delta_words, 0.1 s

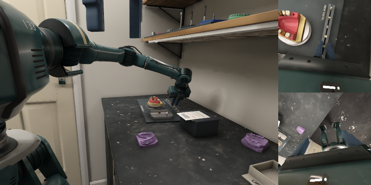R -31 -34 270, 0 100 0, -38 0 -92, 110. L 208 293 892, -8 84 54, 99 1 13, 14. Base. Camera 340, 0 25 97, 100 -1 0

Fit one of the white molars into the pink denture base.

R right 0 L down 4 away 1 B500500500
